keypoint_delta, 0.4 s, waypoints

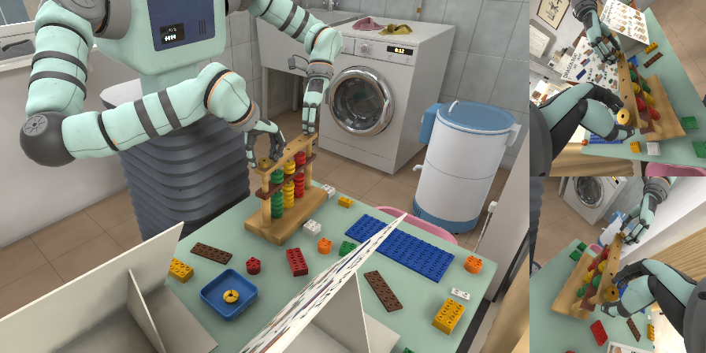R -12 386 647, 0 100 -1, 81 1 59, 37, tips 12 14 105, 20 64 106, 5 64 105. L 102 386 801, 0 100 1, 22 -1 97, 37, tips 13 -14 104, 20 -64 106, 5 -64 105. Base. Camera 1320, -1 55 83, 100 3 0

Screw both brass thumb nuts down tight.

R501499500541501473463501529t501500500i500500500m500500500 L500501501451501493547500502t500501500i500500500m500500500 B500500500
